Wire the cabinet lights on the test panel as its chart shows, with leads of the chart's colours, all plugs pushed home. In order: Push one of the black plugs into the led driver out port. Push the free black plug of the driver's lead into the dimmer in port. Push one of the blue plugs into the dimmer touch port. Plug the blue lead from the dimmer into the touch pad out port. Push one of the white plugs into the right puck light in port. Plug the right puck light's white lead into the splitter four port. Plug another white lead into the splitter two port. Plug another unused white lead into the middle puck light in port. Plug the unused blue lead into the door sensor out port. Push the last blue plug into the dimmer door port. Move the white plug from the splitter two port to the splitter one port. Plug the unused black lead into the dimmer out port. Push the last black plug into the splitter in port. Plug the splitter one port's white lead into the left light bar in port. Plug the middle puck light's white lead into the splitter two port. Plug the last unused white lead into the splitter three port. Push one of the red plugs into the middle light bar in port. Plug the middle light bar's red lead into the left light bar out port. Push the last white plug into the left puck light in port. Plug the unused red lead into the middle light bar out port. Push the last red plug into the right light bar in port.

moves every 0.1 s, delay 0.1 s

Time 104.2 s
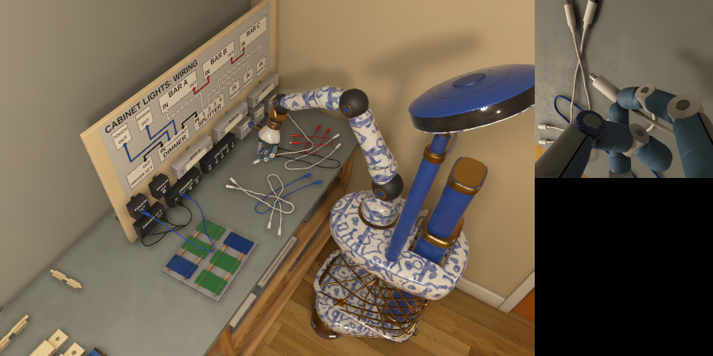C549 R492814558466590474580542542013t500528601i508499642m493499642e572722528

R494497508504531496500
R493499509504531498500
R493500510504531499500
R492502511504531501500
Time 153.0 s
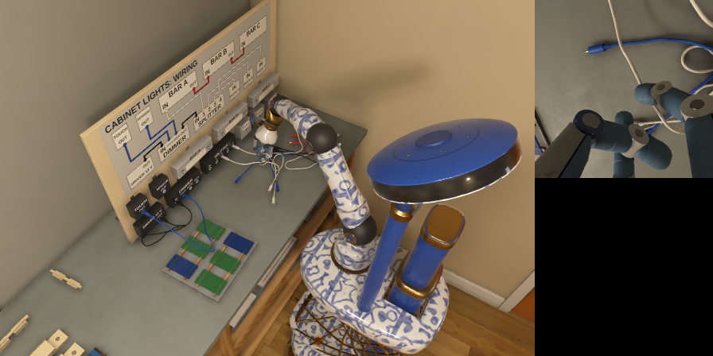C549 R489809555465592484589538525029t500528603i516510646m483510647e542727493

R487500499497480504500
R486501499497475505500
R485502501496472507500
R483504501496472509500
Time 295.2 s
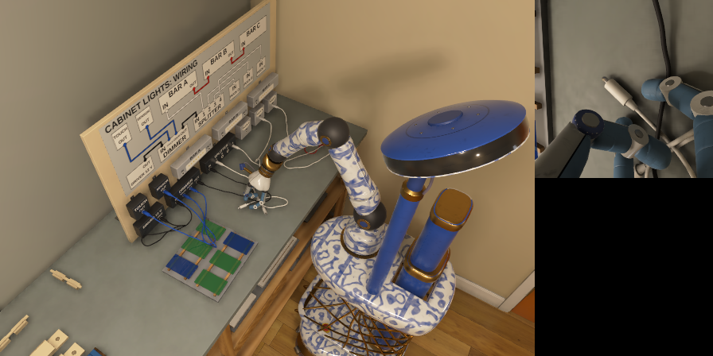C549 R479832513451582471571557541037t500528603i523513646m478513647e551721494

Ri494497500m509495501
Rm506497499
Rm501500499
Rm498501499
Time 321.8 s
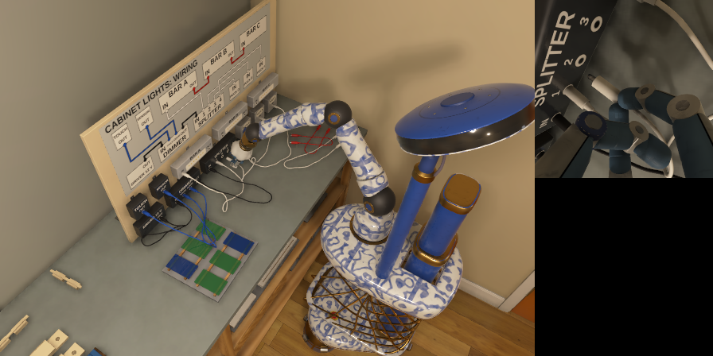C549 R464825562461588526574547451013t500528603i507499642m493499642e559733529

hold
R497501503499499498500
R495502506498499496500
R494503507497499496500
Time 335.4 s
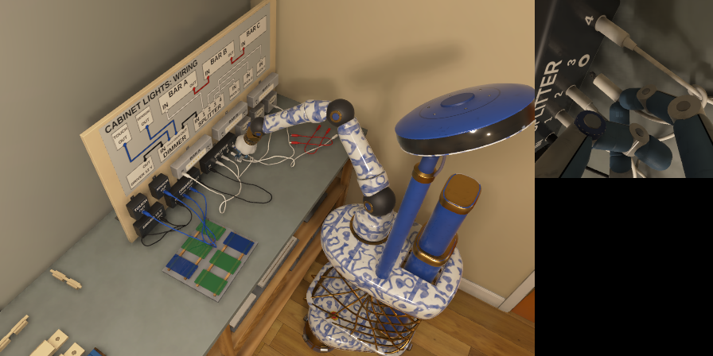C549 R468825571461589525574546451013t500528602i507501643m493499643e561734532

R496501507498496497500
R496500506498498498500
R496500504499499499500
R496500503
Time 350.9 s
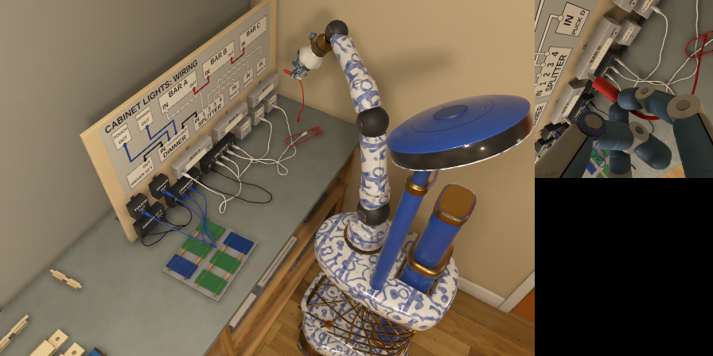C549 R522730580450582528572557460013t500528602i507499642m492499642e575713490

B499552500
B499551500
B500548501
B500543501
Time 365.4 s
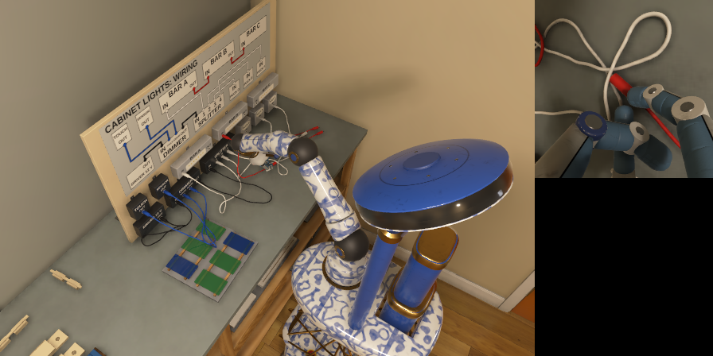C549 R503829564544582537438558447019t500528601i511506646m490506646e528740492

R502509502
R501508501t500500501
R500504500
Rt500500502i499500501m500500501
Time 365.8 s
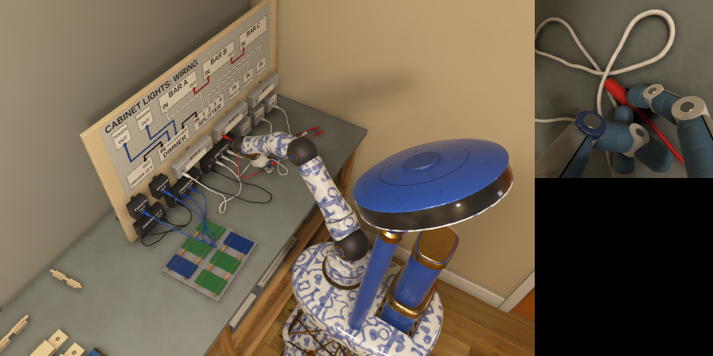C549 R503833565544582537438558447019t500528601i511505646m490505646e528742493

Rm501501502
R500501500i498502502m501502502
Rt500500498i490497496m510496496
Ri483493489m516493489
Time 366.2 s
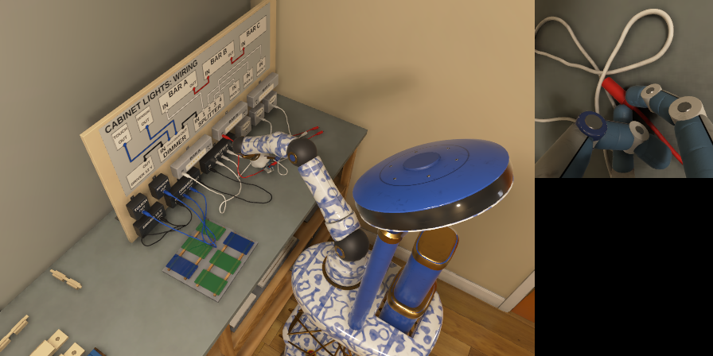C549 R503833565544582538438558447018t500528603i510505647m490505647e528742493

Rm516493490
Ri486496491m514496491
Ri488499494m513499494
Rt500500501m513500494
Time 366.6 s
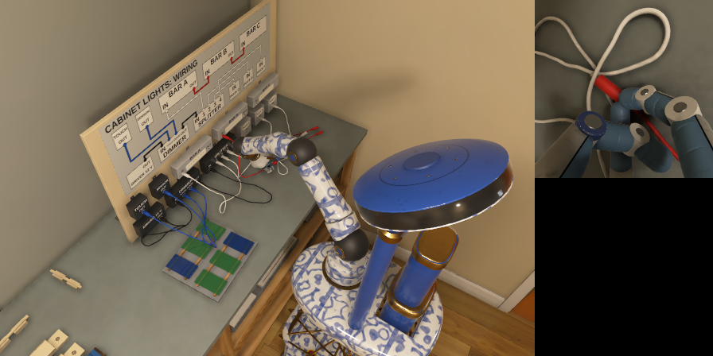C549 R503834565544582537438558447012t500528600i507500644m493500644e528742493

hold
hold
hold
hold
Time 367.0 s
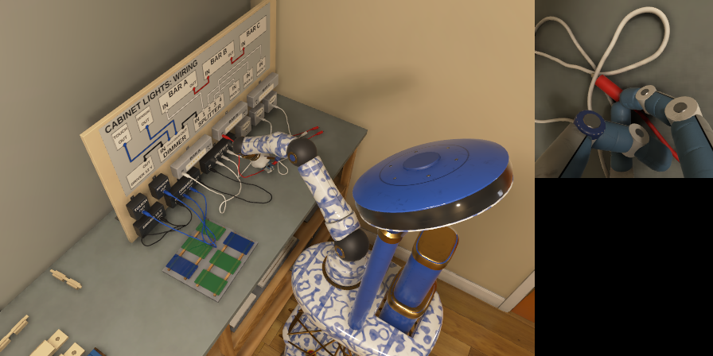C549 R503834565544582537438558447012t500528601i507501644m493501645e528742493

hold
hold
R492489492
R484479484500500501500
R479473479501503502500
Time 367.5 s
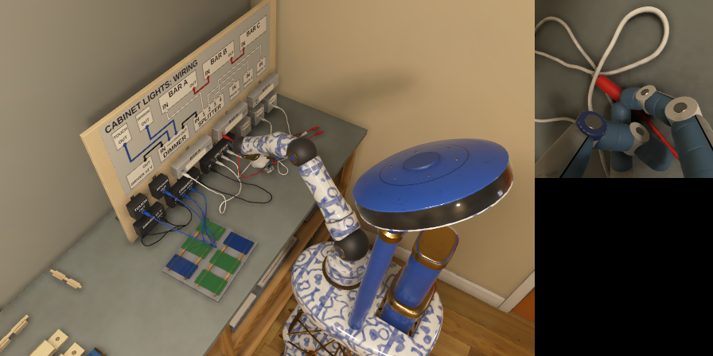C549 R501831563544582537438557447012t500528601i507501644m493501645e527740491

R480474480503507504500
R484478482506512509500
R489482486508518513500
R491485488509523516500
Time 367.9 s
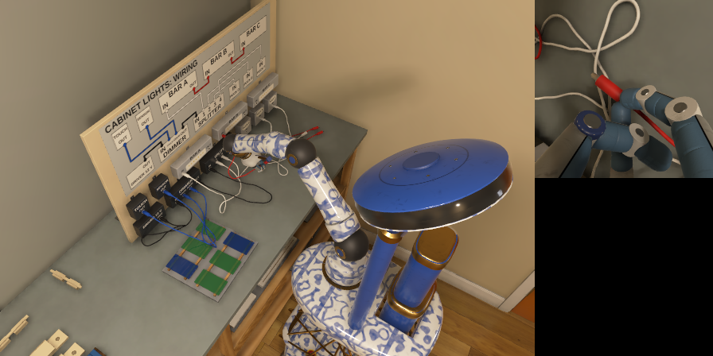C549 R493821555540583538426554459012t500528601i507501644m493501645e527735485

R491487489510526518500
R492489490510527518500
R494490491509528519500
R495491492509529519500
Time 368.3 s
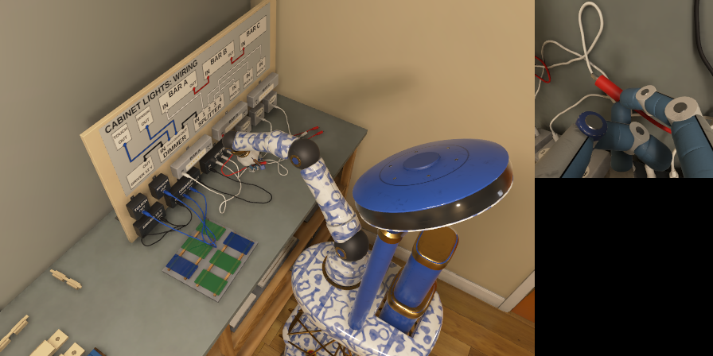C549 R490816550532587537406535499012t500528601i507501645m493501645e529730480

R495491492508529519500
R494493493507529519500
R495493494506529519500
R495493494506529518500
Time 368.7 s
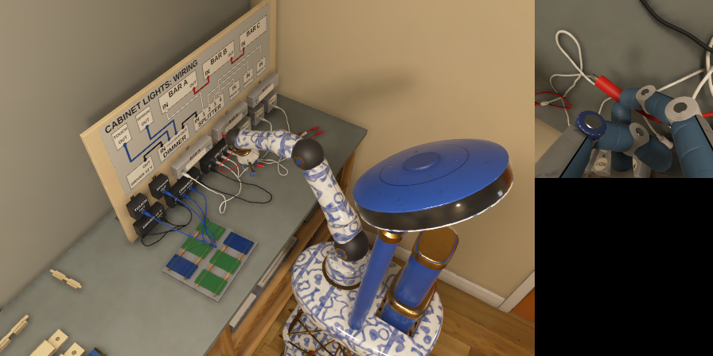C549 R487813547523591536410506542012t500528601i507501645m493501645e531726475

R495493494505530518500
R495494494504530519500
R495495495503530519500
R494494495502530518500
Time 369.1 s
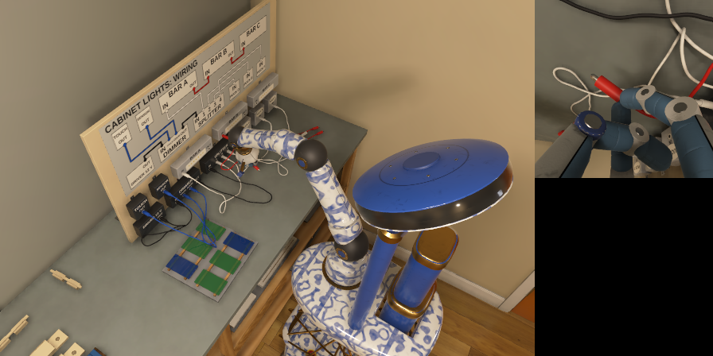C549 R485810545514593535433483573012t500528601i507501645m493501645e533724472

R495494496502530518500
R495494496501530518500
R495494496500530518500
R494495496499530518500
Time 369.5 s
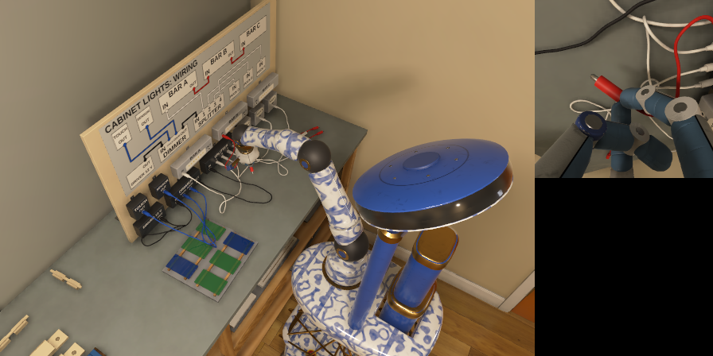C549 R482808543503594534484467593012t500528601i507501645m493501645e535721468

R494495497499530518500
R495495497498530518500
R495495497497530518500
R495494497496531518500
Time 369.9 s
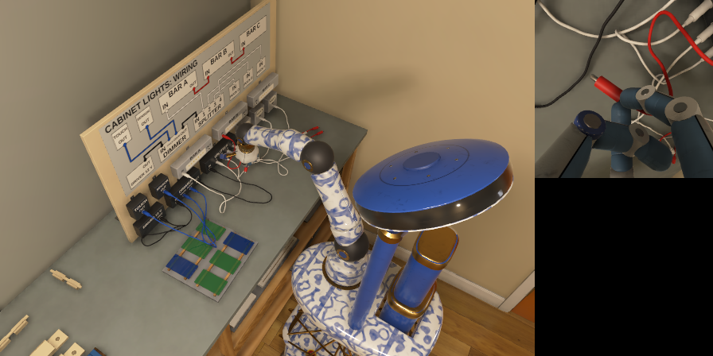C549 R479806541493594533534471590012t500528601i507501645m493501645e537719465

R494495497495530517500
R494495498494530517500
R494495499494530517500
R495495499493530517500
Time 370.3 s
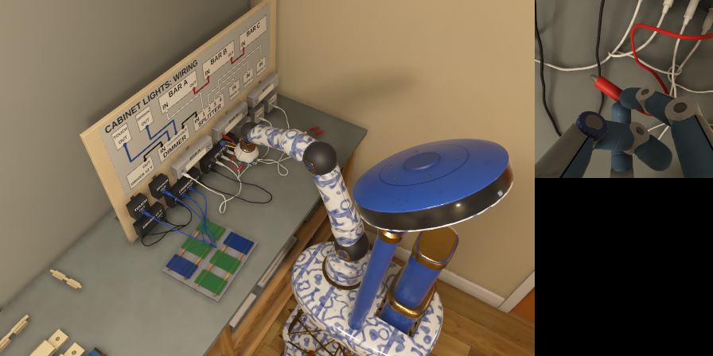C549 R476803540483593531575492566012t500528601i507501645m493501645e538718463

R494495499492530517500
R494495499491530517500e505498500
R493495500490529517500
R493495500490529517500
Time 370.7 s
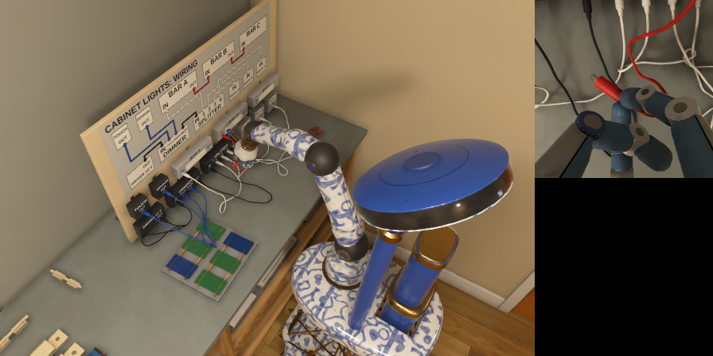C549 R474802540475592530594515532012t500528601i507501645m493501645e540717463

R492495501489529516500
R491495501488529516500
R490496502488528516500
R488496503489524514500
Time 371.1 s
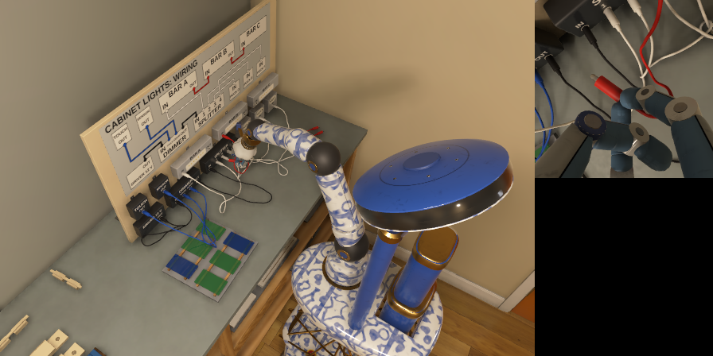C549 R470800540465589529591540486012t500528601i507501645m493501645e540717462

R486496504490519511500
R479497508493513508500
R473498511496508505500
R472499513
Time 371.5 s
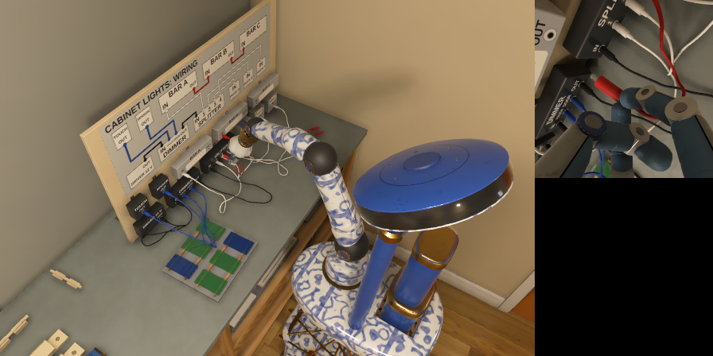C549 R462798543458587528573550454012t500528601i507501645m493501645e535720465

R476500513
R486500509
R495500503
hold
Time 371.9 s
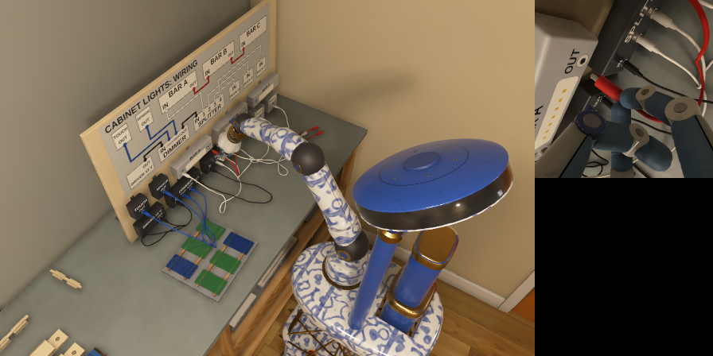C549 R453798548458587527572550452012t500528601i507501645m493501645e530724469

hold
R498498504497500495500
R496496507494500490500
R494497508494500490500
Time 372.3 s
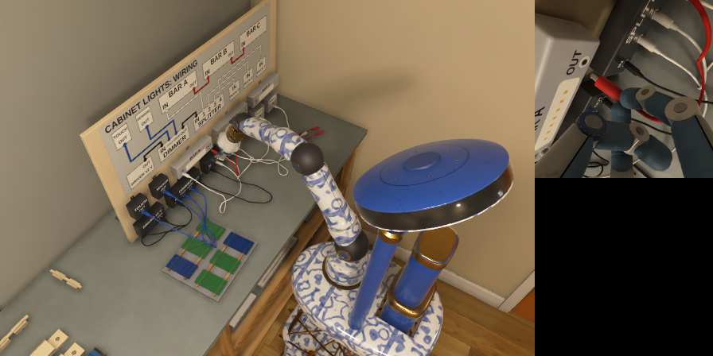C549 R453797548462589525574546451012t500528601i507501645m493501645e526727471

R495497506496500493500
R496498504498500497500
R496500503499500499500
R495500503
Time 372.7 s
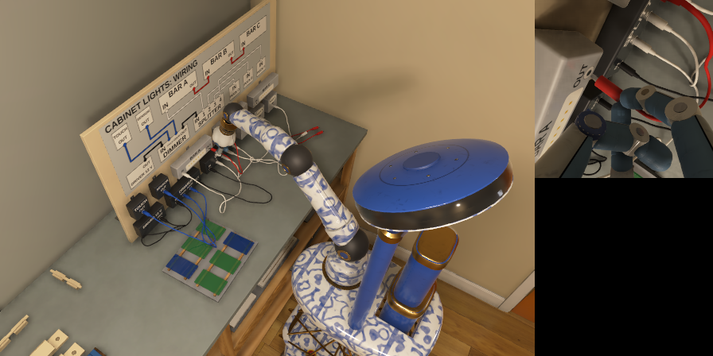C549 R451797551470593520578536449012t500528601i507501645m493501645e521733475

R494500504
hold
hold
hold
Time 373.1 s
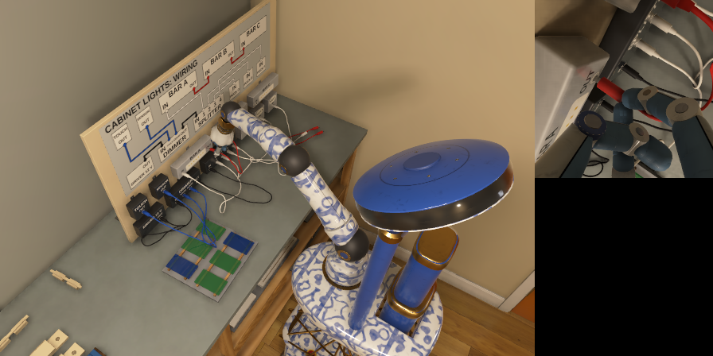C549 R450797551470593520578536449013t500528601i507503645m494503645e520734476

hold
R496499502
R493498503
R491498505
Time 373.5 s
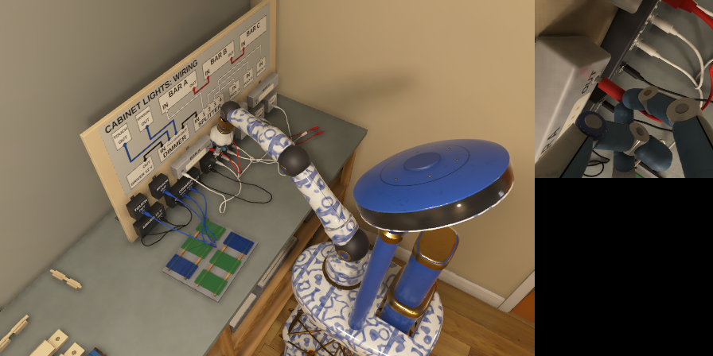C549 R449796552470593520578536449014t500528601i507504646m494505645e520734477

R491499506
R490500506
R490500506t500500501
R491501505i487490491
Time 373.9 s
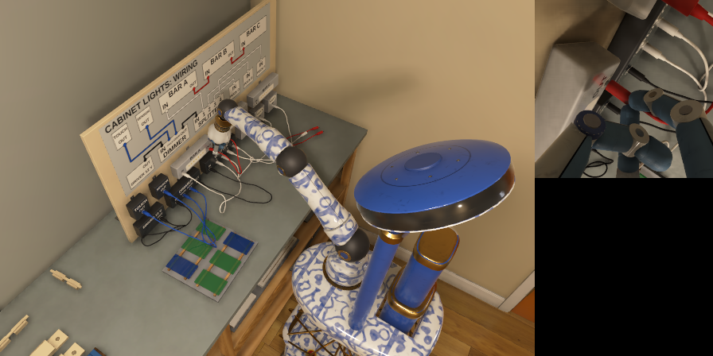C549 R447795553471594519578535449019t500528602i508509647m494510646e518739479

R494501504m512489492
Rt500500498i487488491m512487491
hold
hold
Ri502501500m497502500
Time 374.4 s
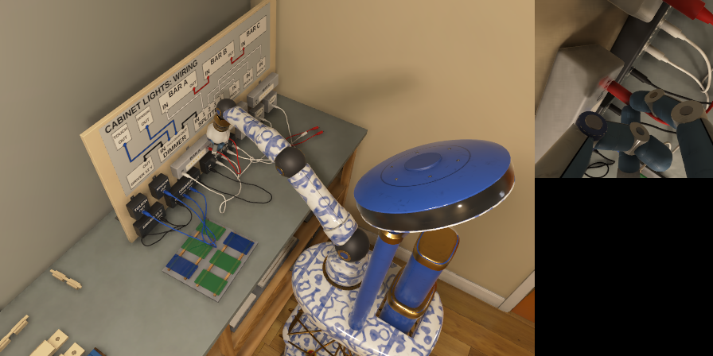C549 R446795553471594519578535449020t500528600i508511647m493511647e517739480

Ri504502500m493504500
Rt500500501i505502500m492504499
Rt500500502i505501500m491504500
Rt500500502i501500500m497501500
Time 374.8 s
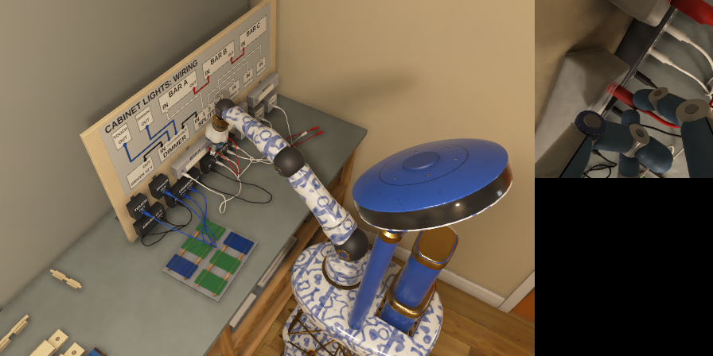C549 R445796554470593520578536449028t500528601i512513647m486515646e517740480

Ri500498500m501497501
Ri500496500m503494501
Rm502493500
Ri501497500
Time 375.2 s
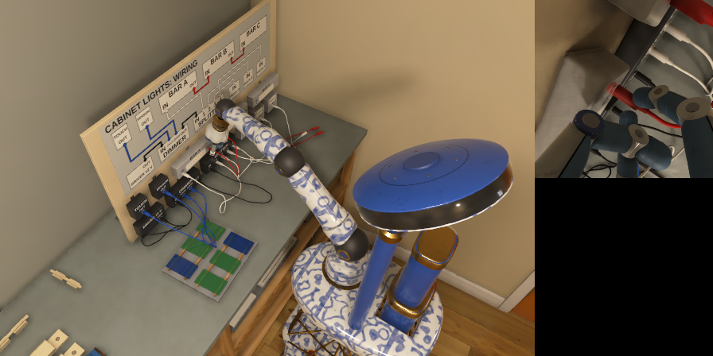C549 R445796554470593520578536449025t500528602i513510647m487511647e517739480

hold
hold
R508488495m500499500
R518478488
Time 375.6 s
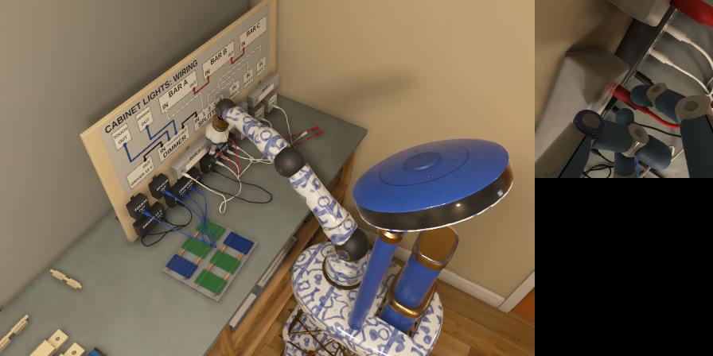C549 R446794554470593520578536449024t500528602i513508647m487508647e518738479

R529476481500499499500
R535482478501496498500
R530491481503490496500
R523498485505484493500
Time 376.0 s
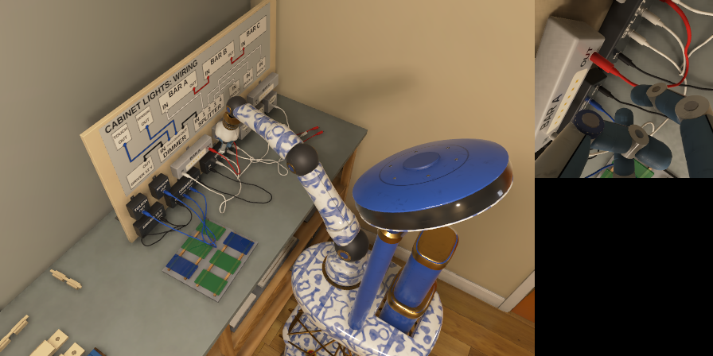C549 R457787546470593520580536453024t500528602i513508647m487508647e526727471

R517504489508478490500
R516506489509473488500
R514506489509470487500
R512506490508469487500
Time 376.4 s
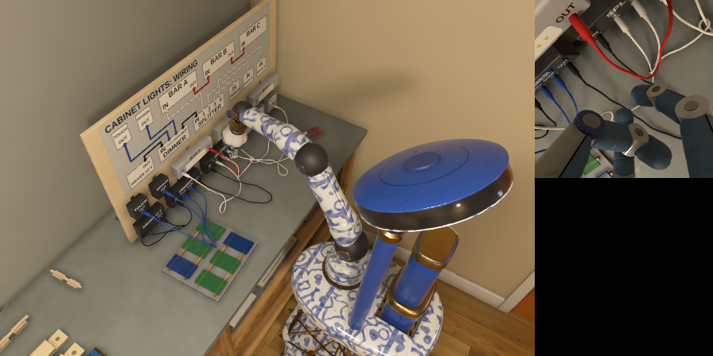C549 R466789541477595522597525493024t500528602i513508647m487508647e533721465

R512507492508469487500
R512507492508470487500
R510507492507470486500
R509507493506469486500
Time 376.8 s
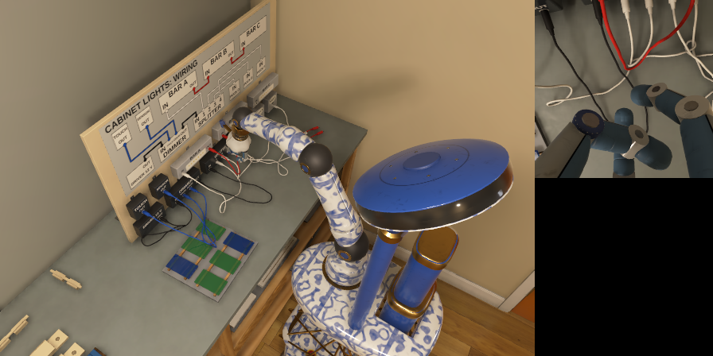C549 R470792537485596525592504539024t500528602i513508647m487508647e535719463

R509508493505469486500
R510508494505469486500
R509507494504469486500
R509507494504469485500
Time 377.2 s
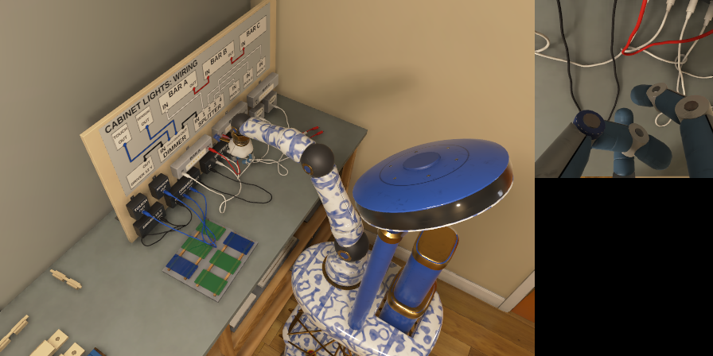C549 R475795534493596527564484575024t500528602i513508647m487508647e536718462

R509508494503469485500
R508508495502470485500
R508507496501471486500
R508507496501472487500
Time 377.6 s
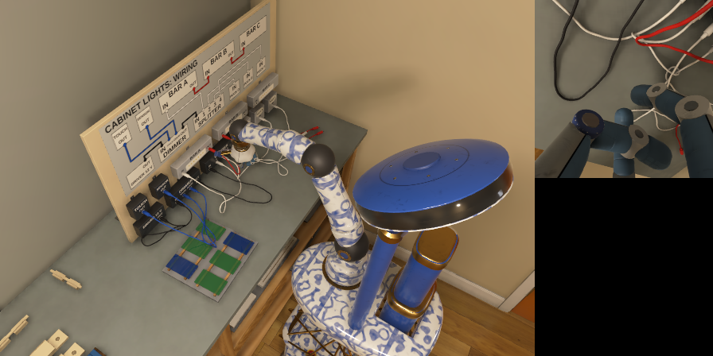C549 R478798532502596529520471594024t500528602i513508647m487508647e536718462

R506505496501476488500
R504504497500482491500
R502502499500491495500
R501501500500497498500
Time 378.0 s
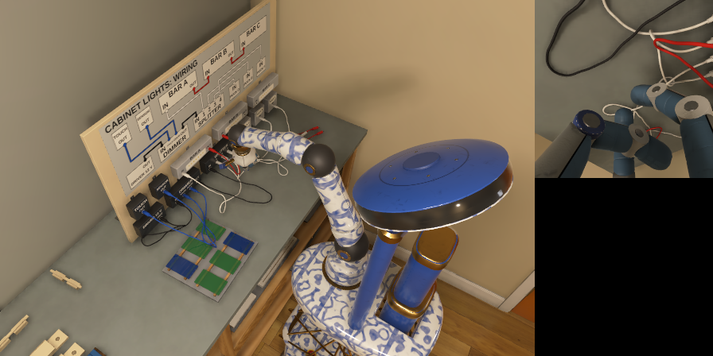C549 R481800531506595530491470595024t500528602i513508647m487508647e537718462

hold
hold
hold
B500496500
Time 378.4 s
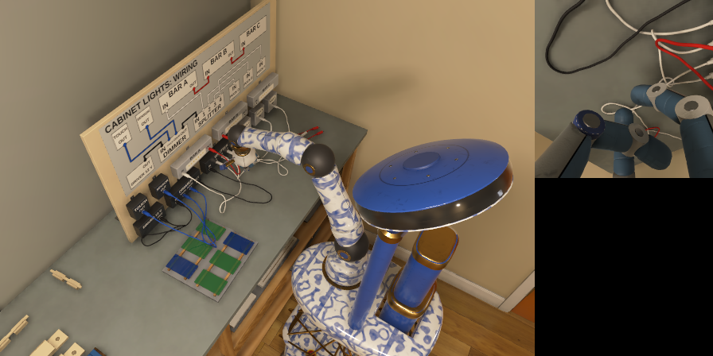C549 R480800531507595530490470595024t500528602i513508647m487508647e536718462

B500489500
B501480500
B501472500
B501464500
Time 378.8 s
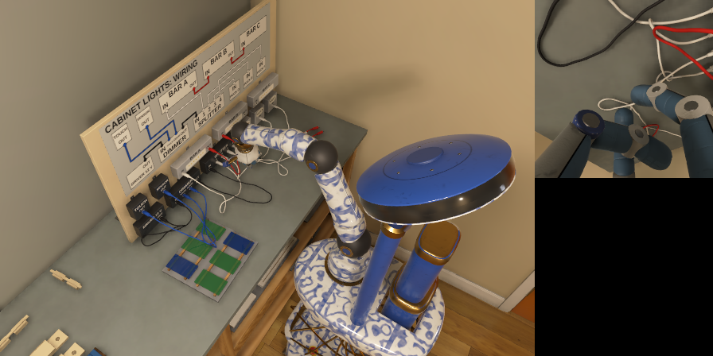C549 R484800538507595531490470595024t500528602i513508647m487508647e540718468

B501457500
B501451500
B501446500
B501442500
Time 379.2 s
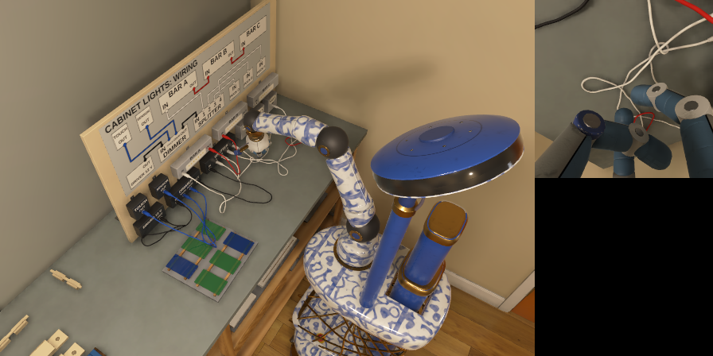C549 R496800554507595530490470595024t500528602i513508647m487508647e552718485

B502439500
B502438500
B501438500
R500499499 B501439500
